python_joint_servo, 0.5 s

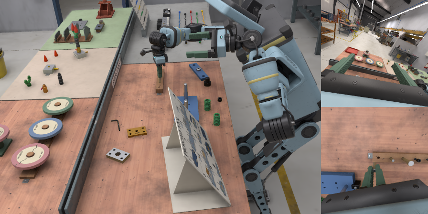R joints 112 26 -73 84 -99 102 41, 579 -138 113, 2 1 -100, 26 -97 0, 9. L joints 73 80 23 129 77 -76 -137, 412 410 513, 99 -11 -7, -10 -98 16, 110. Torso joints 374. Base. Camera 432 1586 1013, 8 -84 -54, -100 -5 -7
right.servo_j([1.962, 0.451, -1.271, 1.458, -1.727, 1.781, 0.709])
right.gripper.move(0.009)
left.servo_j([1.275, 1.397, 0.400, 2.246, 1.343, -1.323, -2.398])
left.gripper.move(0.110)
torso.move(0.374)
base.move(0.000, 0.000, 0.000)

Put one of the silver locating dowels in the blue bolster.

right.servo_j([1.935, 0.384, -1.266, 1.809, -1.882, 1.677, 1.082])
right.gripper.move(0.000)
